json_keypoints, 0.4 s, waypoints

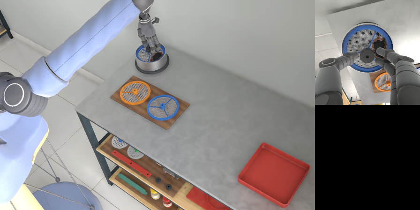R 811 -404 108, 1 0 -100, -54 -84 -1, 48, tips 0 -37 176, 15 34 178, -15 33 178. Base. Camera -594 -1149 1458, 58 31 -75, 35 -93 -12
{"arm": {"points": [810.0, -404.4, 227.7, 829.1, -375.4, 107.9, 792.2, -432.5, 107.4], "thumb": [0.0, -36.6, 176.1], "index": [15.2, 34.4, 178.0], "middle": [-15.2, 33.4, 177.5]}, "base": [0.0, 0.0, 0.000]}

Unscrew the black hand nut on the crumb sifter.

{"arm": {"points": [809.9, -403.5, 227.4, 844.4, -396.9, 107.6, 776.9, -409.8, 107.3], "thumb": [0.0, -36.3, 175.9], "index": [15.2, 34.9, 177.9], "middle": [-15.2, 33.6, 177.5]}, "base": [0.1, 0.0, 0.000]}
